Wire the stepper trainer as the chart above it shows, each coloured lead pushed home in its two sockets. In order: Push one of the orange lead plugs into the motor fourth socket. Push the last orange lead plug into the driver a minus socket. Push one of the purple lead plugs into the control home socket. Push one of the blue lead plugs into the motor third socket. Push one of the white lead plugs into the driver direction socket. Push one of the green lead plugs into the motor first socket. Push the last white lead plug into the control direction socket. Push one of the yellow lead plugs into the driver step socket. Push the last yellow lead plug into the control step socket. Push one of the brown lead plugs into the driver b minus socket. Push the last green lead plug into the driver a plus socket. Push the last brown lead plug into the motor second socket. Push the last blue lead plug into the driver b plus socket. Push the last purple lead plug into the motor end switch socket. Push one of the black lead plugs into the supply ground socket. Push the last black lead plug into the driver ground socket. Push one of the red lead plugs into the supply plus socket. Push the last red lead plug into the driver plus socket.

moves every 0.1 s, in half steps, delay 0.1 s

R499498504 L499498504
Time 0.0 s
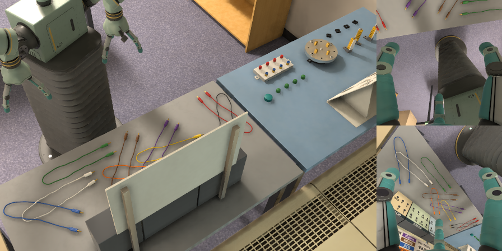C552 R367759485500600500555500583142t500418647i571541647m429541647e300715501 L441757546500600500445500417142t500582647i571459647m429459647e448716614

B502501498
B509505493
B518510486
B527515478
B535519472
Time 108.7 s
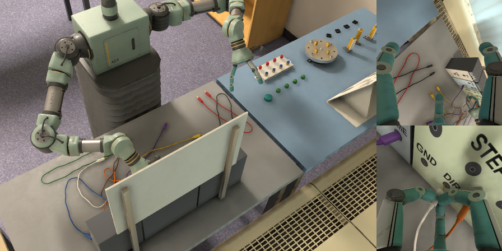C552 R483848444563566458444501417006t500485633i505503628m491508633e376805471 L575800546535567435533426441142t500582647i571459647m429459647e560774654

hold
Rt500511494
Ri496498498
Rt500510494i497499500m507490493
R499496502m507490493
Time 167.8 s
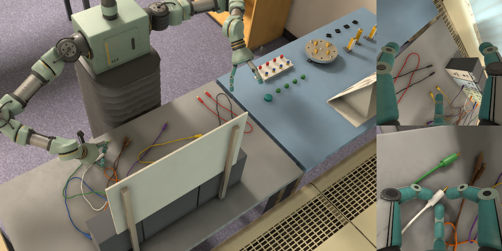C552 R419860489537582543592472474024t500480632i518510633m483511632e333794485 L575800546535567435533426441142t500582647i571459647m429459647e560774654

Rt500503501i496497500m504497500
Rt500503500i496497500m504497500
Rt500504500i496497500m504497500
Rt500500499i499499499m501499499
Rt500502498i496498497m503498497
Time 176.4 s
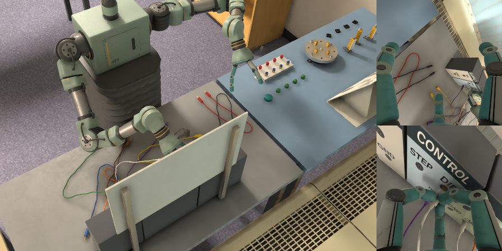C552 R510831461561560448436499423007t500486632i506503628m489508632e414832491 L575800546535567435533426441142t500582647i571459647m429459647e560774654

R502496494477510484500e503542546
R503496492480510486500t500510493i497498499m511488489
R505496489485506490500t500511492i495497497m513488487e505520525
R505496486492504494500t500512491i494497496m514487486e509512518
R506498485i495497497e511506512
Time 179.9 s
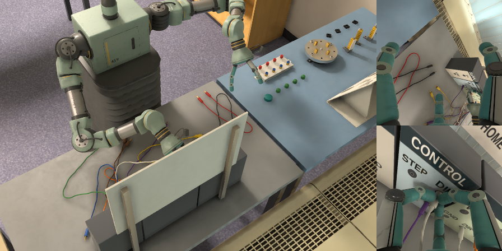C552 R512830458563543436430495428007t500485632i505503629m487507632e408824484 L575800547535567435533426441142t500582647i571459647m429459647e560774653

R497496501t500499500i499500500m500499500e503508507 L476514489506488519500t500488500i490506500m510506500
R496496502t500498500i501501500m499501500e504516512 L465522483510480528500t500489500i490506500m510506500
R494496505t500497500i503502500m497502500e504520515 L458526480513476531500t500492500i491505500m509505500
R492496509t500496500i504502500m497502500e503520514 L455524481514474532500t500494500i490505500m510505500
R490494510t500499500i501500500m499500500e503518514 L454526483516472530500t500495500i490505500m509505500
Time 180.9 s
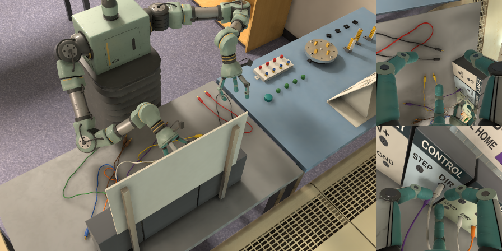C552 R506826466564544437431495427025t500479632i517510632m482510632e409835492 L560813539524589460576457451086t500556647i542476647m458476647e566773631

R396464513502478518500m499500501e472540537 L447534475521464512500t500492500i490506489m510506489
R385470479504478519500i501501500 L442536475520464509500t500491499i490506488m510506488
R382472460504478519500 L441538474522462508500t500489493i490505492m510505492
R382472453501478520500 L441538474520462502500t500488489i491505496m509505496
R383470451501478520500 L439540472521462498500t500488488i497502499m503502499
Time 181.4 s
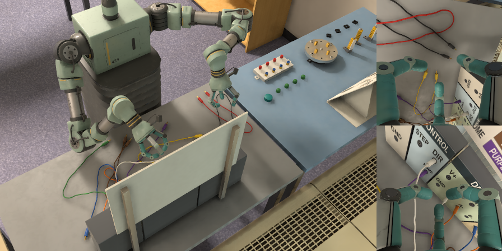C552 R483820466566554448446488417027t500478633i519511632m481510633e400842497 L548821534524595482591472468050t500540643i525485633m475485633e566769610

R386470450501478520500e377432435 L436542473517462493500t500489492i496502500m504502500
R388470452501478520500e369422444 L436544473515462489500t500492496
R388470452501478520500e371424457 L433544473513462485500t500494499i498501500m502501500
R386472453501476520500e382430474 L433546473511462481500t500501502
R388472452502476518500e393436487 L435550475507464476500t500502501i493504497m507504497
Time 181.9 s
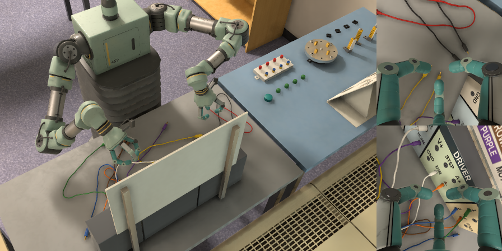C552 R455814454565565461465480409027t500478633i519511632m481510633e366824483 L533833528534594504594466495033t500527633i521488633m480488633e556763578

R388472452499478519500e403438496 L439556475503468471500t500497499i500501500m500501500
R389470453499478519500e415440500 L448564481497470469500i501499501m499499501
R388472454499478519500e424444504 L460570487493474468500t500496499m497498501
R391472454499478519500e433446505 L476570493491480474500
R391472454496478519500e442446506 L488562499494488484500i499501500m501500500
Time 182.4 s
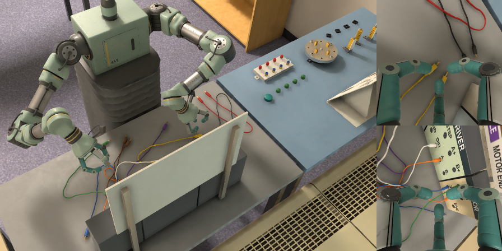C552 R430809443561574472485476404027t500478633i519511632m481510633e346810483 L522847523553584513582445515030t500524632i520488633m480488632e540766555

R393470455496478519500e451446505 L498544503496494492500t500499499i498502498m502501499
R394472456496478519500e459448503 Lt500496498i495503497m505503497
R402474459497480518500e470454501 Lt500498499i498501499m501501499
R411478463496482517500 L499498502t500497500i497502499m503502499
R437482476496486512500 Lt500501502i502499502m498499502
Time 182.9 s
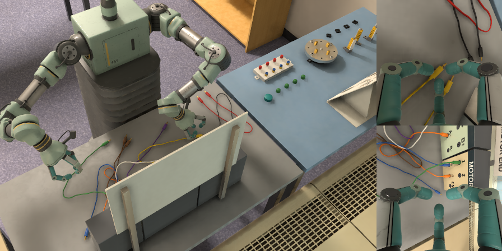C552 R407804433555581479504472404027t500478633i519511632m481510633e336799484 L522853523556582513580443518023t500521631i516491631m483490631e538770553

R466490489
Lt500501501
hold
hold
hold
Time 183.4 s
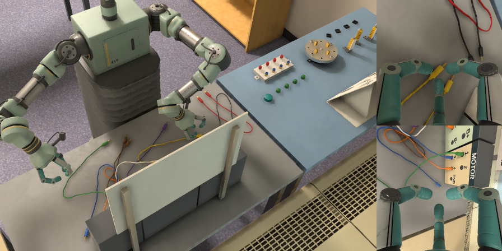C552 R402803431553583480509472404027t500478633i519511632m481510633e335797484 L522853523556582513580443518026t500521633i518490633m482489632e538770553

hold
hold
R502498504 L502498504
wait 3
L502500501
L507506493
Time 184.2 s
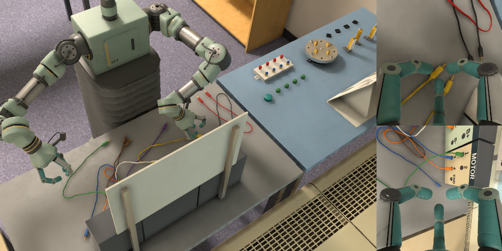C552 R403803431553583480508472404027t500478633i519511632m481510633e335797484 L522853523556582513580443518026t500521633i518490633m482489632e538770553

L513514485
L514526483
L512532486
L507530493
L503524499
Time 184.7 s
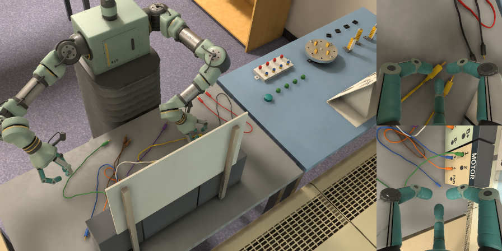C552 R403803431553583480508472404027t500478633i519511632m481510633e335797484 L525857520556582513580443518026t500521633i518490633m482489632e538775553

R499496504 L501514503
hold
hold
hold
hold
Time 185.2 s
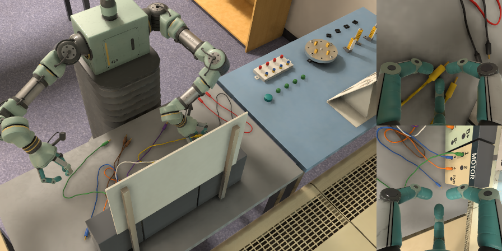C552 R403803431553583480508472404027t500478633i519511632m481510633e335797484 L525861520556582513580443518026t500521633i518491632m482490632e538778553

Lt500494500i496501501m504501501
hold
Lt500495500i495502500m504501500
Lt500496500i495502500m505502500
Lt500496500i495502500m505502500
Lt500501500i495502500m505502500
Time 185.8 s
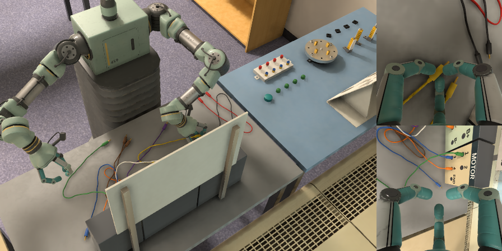C552 R403803431553583480508472404027t500478633i519511632m481510633e335797484 L525861519555582513580443518015t500515633i514493633m486493633e538778553

Lt500500499i498501498m502500499
Lt500497497i495502495m504502496
Lm505501496
Lt500496498i494502496m505502496
L501496503i493503496m506502496
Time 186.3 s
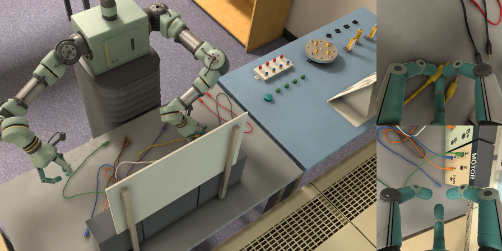C552 R403803431553583480508472404027t500478633i519511632m481510633e335797484 L525861520556582513580443518011t500513631i512494632m488494632e538778553

L501490503i492503495m507503495
L501482503i491503495m508503495
L501474503t500498500i491503494m509503494
L499474504i490503494m510503494
L501482503
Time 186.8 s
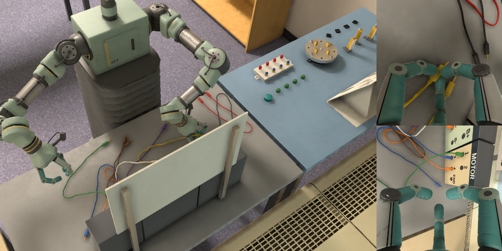C552 R403803431553583480508472404027t500478633i519511632m481510633e335797484 L525859520556582513580443518009t500511630i512495632m487495632e538776553

hold
Li490503493m510503493
hold
hold
hold
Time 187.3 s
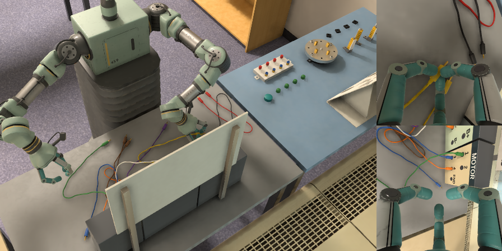C552 R403803431553583480508472404027t500478633i519511632m481510633e335797484 L525857519556582513580443518008t500511630i512495632m488495632e538774553

L499476504500502500500m511502493
L496454499499506497500t500498499i488504491m512503491
L486432478501518496500m513504491
L472424456502530494500i487504491
L458424437500540493500
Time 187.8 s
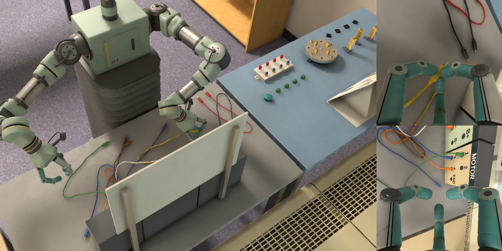C552 R403803431553583480508472404027t500478633i519511632m481510633e335797484 L524849517558581510580442513008t500510630i512495632m488495632e538769552

L449432426500542493500t500498500i487503491
L439444419498544492500m513503491
L431454416498544492500e447502461
L426466417498544492500e448518462
L421474421497544493500t500499500
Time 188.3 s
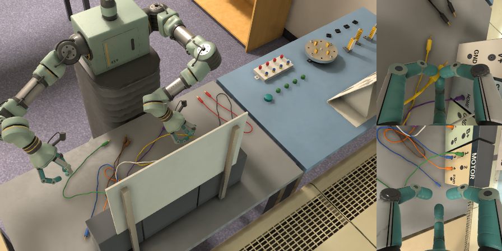C552 R403803431553583480508472404027t500478633i519511632m481510633e335797484 L511836499562577490576437487007t500510630i511495632m488495632e527762545

L419478420497544493500i487503491
L416482420496544492500
L415484422495544494500m513503490
L417484423495544494500i486503491m514503490
L418484422495544494500
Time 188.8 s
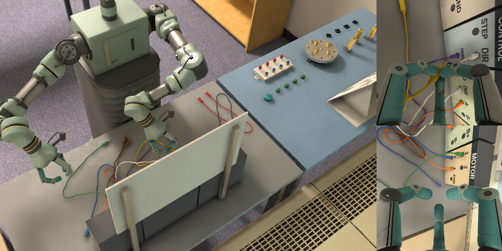C552 R403803431553583480508472404027t500478633i519511632m481510633e335797484 L492832479559574468564432464007t500510630i511495632m488495632e515767537

L422484419495544494500t500500501i486502491m513503491
L431488413493544495500
L449494409493544495500
L485504412493538495500
L518512420492532497500m514503490
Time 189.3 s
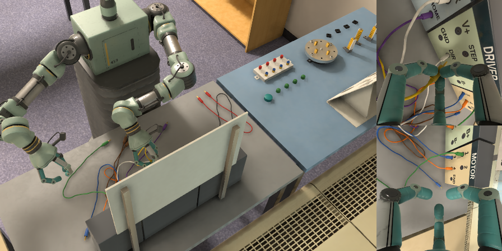C552 R403803431553583480508472404027t500478633i519511632m481510633e335797484 L477830459548570447546429447007t500510630i511495632m488495632e505775532

L536512437494520498500
L536506455
L523502474
Lt500500501
hold
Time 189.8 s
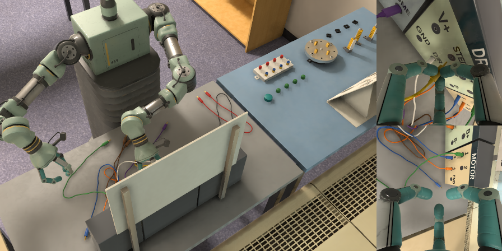C552 R403803431553583480508472404027t500478633i519511632m481510633e335797484 L483832446543568441539427444008t500510631i512495632m488494632e505781533

hold
hold
Li485502490
Lt500501501
L501494503
L503492502m515503489
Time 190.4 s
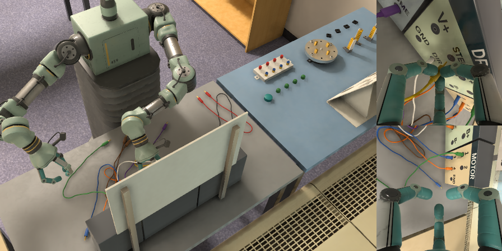C552 R403803431553583480508472404027t500478633i519511632m481510633e335797484 L483832446543568440539427444008t500511631i512495632m488494632e505781533

L504490501
L506490502i485501490
L506490502
L507492500
L507494497t500500501
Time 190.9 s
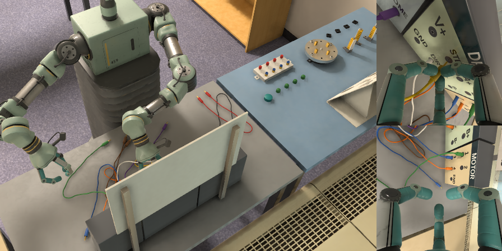C552 R403803431553583480508472404027t500478633i519511632m481510633e335797484 L484831446543568440539427444009t500511631i512495632m488494632e506780533

L505496496
L505498496
L504498498498500499500
L504498498
hold
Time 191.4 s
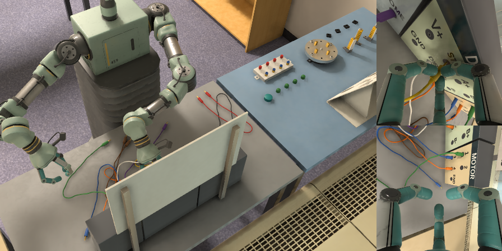C552 R403803431553583480508472404027t500478633i519511632m481510633e335797484 L485831444543568440539426445009t500512632i512495632m488494632e505781533

hold
hold
L502498501493498495500t500498499i483502488m516504487
L503498499488498492500m517504486
L503498499484498489500m517504487
L504496498479498488500t500498499i482503487
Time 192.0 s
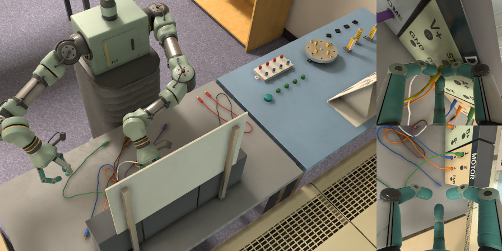C552 R403803431553583480508472404027t500478633i519511632m481510633e335797484 L485831443545564438537423448009t500511632i512494632m488494632e505782533

L505496496479500485500
L506496495479500485500
L508496496482502488500
L508494496485500490500t500500501i483503488
L510494492490500493500t500495495i487507490m513507491
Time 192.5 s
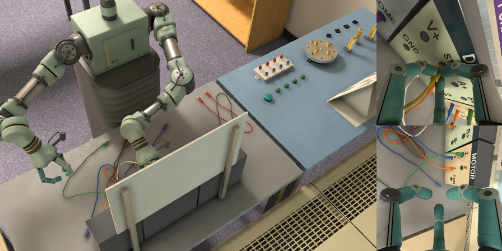C552 R403803431553583480508472404027t500478633i519511632m481510633e335797484 L486831442551550430530414459008t500510631i512494632m488494632e504785533

L511494491
L512494489m513506491
L514496487t500496497i485507489m514507490
Li484508488m515507489
Lt500497499i483508487m515508488
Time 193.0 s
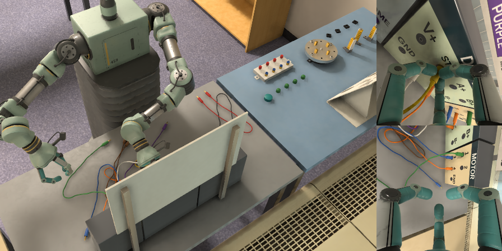C552 R403803431553583480508472404027t500478633i519511632m481510633e335797484 L487831441552546428527411463007t500508628i512494632m488494631e503786533

Lm516508488
hold
Lt500498500
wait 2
L504496501t500499500i491504494m509504494
L499496504t500500499i499500500m501500500
L498496506t500502500i501499500m499499500
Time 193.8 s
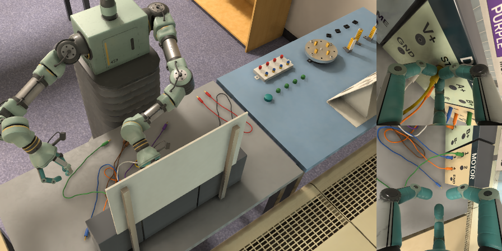C552 R403803431553583480508472404027t500478633i519511632m481510633e335797484 L487831441552545428527411463007t500508628i512494632m488494632e503786533

L497496508t500503500i502499500m497498500
L495496511t500505501i503498500m496498500
L491492516t500501501i499500500m499500500
L480482532t500507502i504497500m496498501
L470472550499498502500t500508503
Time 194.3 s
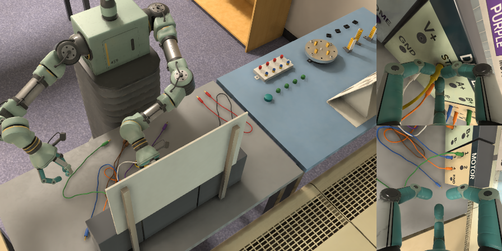C552 R403803431553583480508472404027t500478633i519511632m481510633e335797484 L485830443552546428527411463015t500512629i515492633m484492632e504785533

L461468563502488508500t500508503m497497501
L463470567503476517500m499498500
L480478571506466523500t500502501
L502488574506462523500i500499500e499506502
L528496573506462523500t500501501e514502505
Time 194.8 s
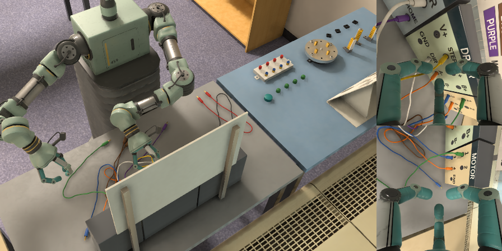C552 R403803431553583480508472404027t500478633i519511632m481510633e335797484 L479825457557554438544416467026t500521632i519490633m482489632e504786533

L543500571507462522500e526492508
L553504568507460522500
L557504566507460522500
L558504567506458519500
L559506565506458519500e535450512
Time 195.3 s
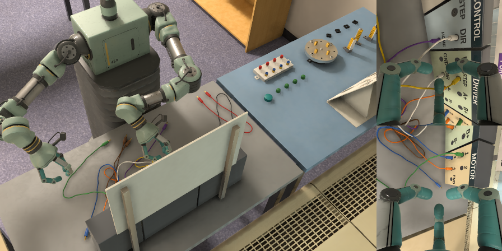C552 R403803431553583480509472404027t500478633i519511632m481510633e335797484 L489826471562565456563426478027t500521633i519489633m482489632e510783535

L561506566507458517500e537440513
L561504566507458517500
L562508569507458515500
L564506569507458515500
L564506569508456513500
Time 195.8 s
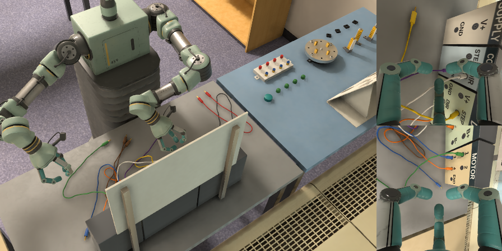C552 R403803431553583480508472404027t500478633i519511632m481510633e335797484 L503828486563575480576435497027t500521633i519489633m482489632e520771539

L566508570508456513500
L565512571509458511500e543490530
L565520572508458510500
L558540564509458508500
L550560551509456508500
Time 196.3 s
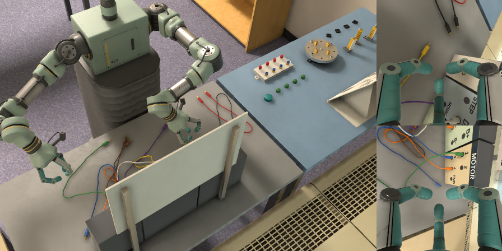C552 R403803431553583480508472404027t500478633i519511632m481510633e335797485 L518833503558581507578442522027t500521633i519489633m482489632e532766548

L533578533510458507500
L516586516509462504500
L505578506508474503500
L501562503503486502500e484560489
L501536503e496542499
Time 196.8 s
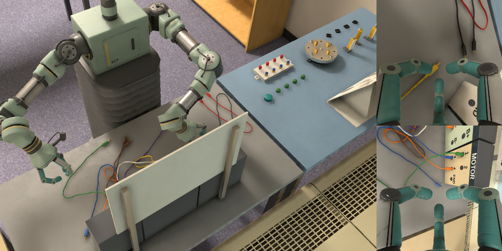C552 R403803431553583480508472404027t500478633i519511632m481510633e335797485 L522851508551582527573443537027t500521633i519489633m482489632e531778547

hold
R501496506
L501496503500500500500
hold
hold
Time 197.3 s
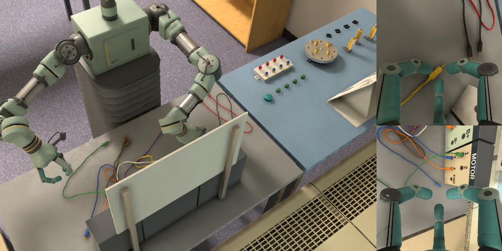C552 R403803431553583480508472404027t500478633i519511632m481510633e335797484 L522853508550582527573443538027t500521633i519489633m482489632e531780547

L506506495
L515516486498498499500
L516528484
L514532487
L508530496
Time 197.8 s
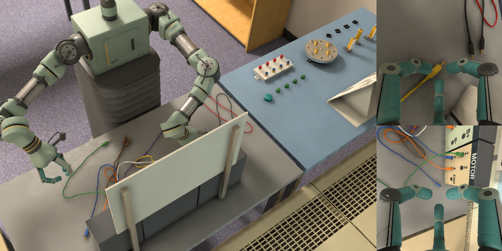C552 R403803431553583480508472404027t500478633i519511632m481510633e335797484 L524857505550582527572443539027t500521633i519489633m482489632e530783546

L504524501
hold
hold
hold
hold
Lt500495500i496502500m504502500
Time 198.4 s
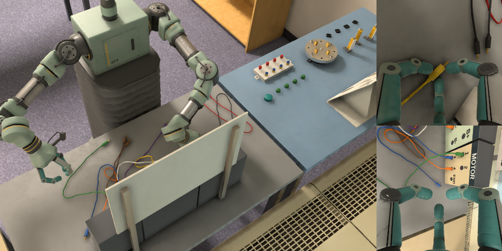C552 R403803431553583480508472404027t500478633i519511632m481510633e335797484 L525860504551582527572443539026t500521633i518490632m482490632e529787546

hold
Lt500495500i496502500m504502500
Lt500496500i496502500m504502500
Lt500496500i496502500m504502500
Lt500496500i496502500m504502500
